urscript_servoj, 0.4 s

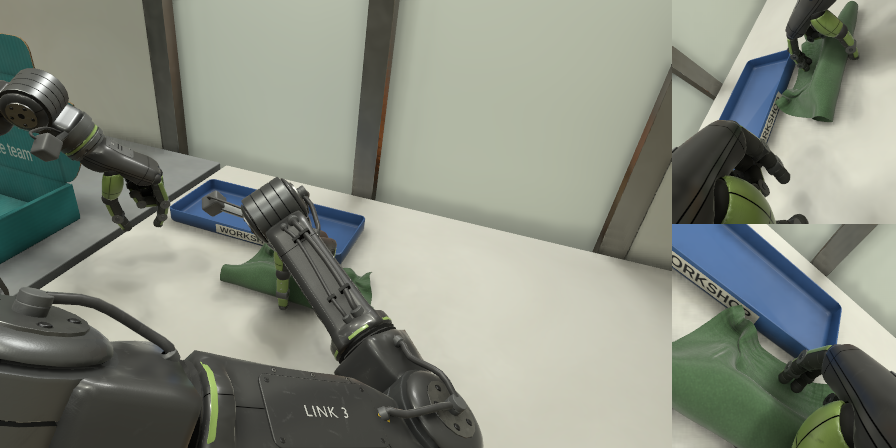R joints 49 36 -55 112 31 -86 53, 504 -124 18, 1 1 -100, 100 9 1, 78, tips 15 0 125, 24 94 125, 6 94 125, -10 40 66, -21 39 59. L joints 65 51 -61 125 65 -72 27, 429 116 95, 0 0 -100, -74 67 0, 18, tips 15 -24 124, 15 -70 125, 7 -44 74, -10 -40 66, -21 -39 60. Torso joints 339. Base. Camera -17 -419 499, 78 35 -52, 44 -89 6
servoj([0.8624, 0.6215, -0.9670, 1.9579, 0.5497, -1.4935, 0.9309]) # right
rq_move(47) # right
set_thumb([0.015, 0.000, 0.125]) # right
set_index([0.024, 0.094, 0.125]) # right
set_middle([0.006, 0.094, 0.125]) # right
set_ring([-0.010, 0.040, 0.066]) # right
set_little([-0.021, 0.039, 0.059]) # right
servoj([1.1334, 0.8837, -1.0723, 2.1731, 1.1354, -1.2647, 0.4627]) # left
rq_move(208) # left
set_thumb([0.015, -0.024, 0.124]) # left
set_index([0.015, -0.070, 0.125]) # left
set_middle([0.007, -0.044, 0.074]) # left
set_ring([-0.010, -0.040, 0.066]) # left
set_little([-0.021, -0.039, 0.060]) # left
set_torso([0.339])
set_base([0.000, 0.000, 0.0000])

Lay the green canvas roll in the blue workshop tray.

servoj([0.8559, 0.6188, -0.9693, 1.9475, 0.5422, -1.4823, 0.9282]) # right
set_thumb([0.015, 0.001, 0.125]) # right
set_middle([0.006, 0.093, 0.125]) # right
set_ring([-0.010, 0.041, 0.066]) # right
set_little([-0.022, 0.039, 0.059]) # right
servoj([1.1335, 0.8833, -1.0725, 2.1715, 1.1356, -1.2646, 0.4619]) # left
set_little([-0.021, -0.039, 0.059]) # left
set_base([0.000, 0.000, -0.0003])
